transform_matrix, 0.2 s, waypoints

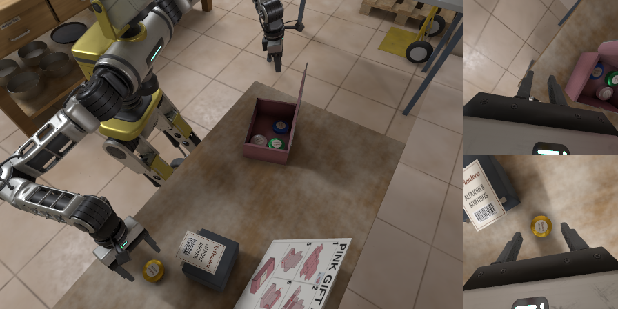R 264 -538 85, 35 -14 -93, -37 -93 0, 78. L 459 236 130, 21 0 -98, 13 -99 3, 30. Base. Camera 552 -661 846, -17 54 -82, 96 27 -2
right matrix: 0.860 -0.370 0.352 0.264 -0.344 -0.929 -0.137 -0.538 0.378 -0.003 -0.926 0.085; gripper: 0.078
left matrix: 0.969 0.133 0.206 0.459 0.136 -0.991 -0.001 0.236 0.204 0.029 -0.979 0.130; gripper: 0.030
base: 0.000 0.000 0.000

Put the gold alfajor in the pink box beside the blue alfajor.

right matrix: 0.860 -0.370 0.352 0.269 -0.344 -0.929 -0.137 -0.539 0.378 -0.004 -0.926 0.055
